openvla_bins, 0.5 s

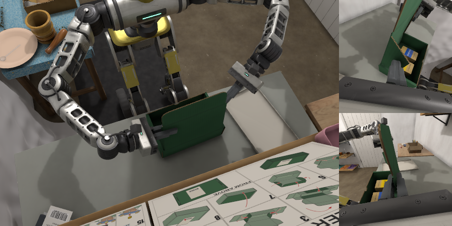R 9 50 895, 91 -23 35, 39 75 -54, 8. L 195 -46 963, -61 74 28, -67 -67 32, 0. Base. Camera 1821, 1 -43 -90

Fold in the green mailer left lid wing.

118 110 147 71 148 118 10 109 122 154 124 114 106 0 128 128 128
